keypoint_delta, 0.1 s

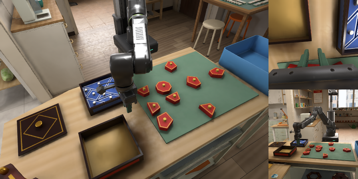R -59 529 407, 0 100 1, -43 -1 90, 26. Base. Camera 616, -4 72 69, 100 6 0

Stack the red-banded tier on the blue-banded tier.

R499500500 B502446500
